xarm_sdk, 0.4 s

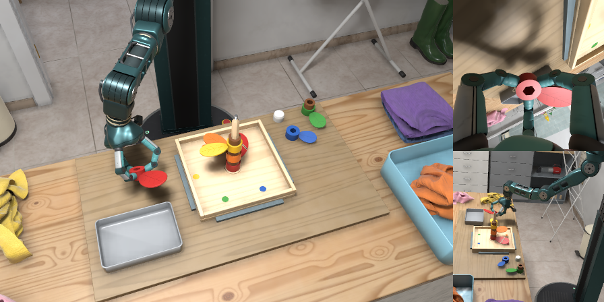R 635 -181 76, 55 20 -81, 62 56 56, 32, tips 0 -25 136, 21 12 136, -21 12 135. Camera 1278 -95 966, -61 13 -78, 18 98 3
arm.set_servo_cartesian([635.2, -181.5, 75.8, 145.6, 10.3, 125.1])
arm.set_gripper_position(183)
arm.move_thumb(0.0, -24.9, 135.6)
arm.move_index(20.7, 11.9, 135.6)
arm.move_middle(-20.7, 12.0, 135.2)

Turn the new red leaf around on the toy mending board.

arm.set_servo_cartesian([587.1, -195.6, 58.7, 166.2, 8.3, 166.9])
arm.set_gripper_position(97)
arm.move_thumb(0.0, -21.1, 133.8)
arm.move_index(15.1, 8.2, 132.3)
arm.move_middle(-15.9, 8.1, 131.9)
